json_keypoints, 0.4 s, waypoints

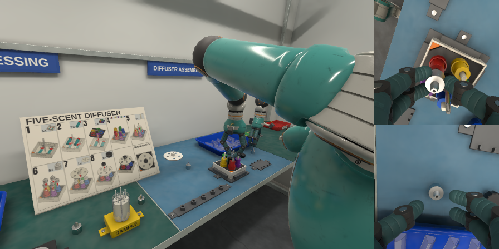R 499 -387 63, -1 7 -100, -21 98 7, 29, tips 0 -24 146, 12 23 147, -12 23 147. L 423 -89 112, -5 -4 -100, 93 36 -6, 13, tips 0 16 145, 12 -13 146, -12 -14 146. Base. Camera 2 522 436, 74 -61 -28, -63 -78 5
{"right": {"points": [500.9, -395.9, 182.6, 504.4, -411.3, 61.1, 494.2, -363.3, 64.7], "thumb": [0.0, -23.7, 145.7], "index": [11.5, 22.7, 146.7], "middle": [-11.5, 22.6, 146.7]}, "left": {"points": [428.7, -84.1, 232.2, 438.1, -82.6, 111.5, 407.7, -94.5, 113.4], "thumb": [0.0, 15.9, 144.9], "index": [11.5, -13.3, 146.4], "middle": [-11.5, -14.4, 146.5]}, "base": [0.0, 0.0, 0.000]}

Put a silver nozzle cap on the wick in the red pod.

{"right": {"points": [500.9, -395.6, 182.6, 504.4, -411.3, 61.1, 494.2, -363.3, 64.6], "thumb": [0.0, -23.8, 145.7], "index": [11.5, 23.0, 146.6], "middle": [-11.5, 22.7, 146.7]}, "left": {"points": [428.6, -84.0, 230.2, 432.4, -84.8, 109.8, 413.3, -92.3, 111.0], "thumb": [0.0, 4.2, 140.3], "index": [11.5, -5.4, 143.2], "middle": [-11.5, -5.0, 143.0]}, "base": [0.6, 0.2, 0.000]}
